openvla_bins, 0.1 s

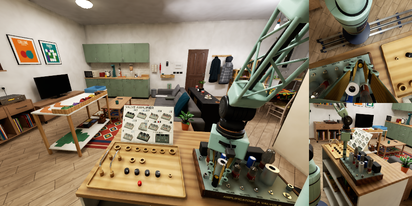R 284 335 502, -1 94 34, -85 -18 50, 23. Base. Head -17 20. Camera 1485, 0 -94 -34

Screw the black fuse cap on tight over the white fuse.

128 130 129 128 128 128 1 128 128 128 128 128
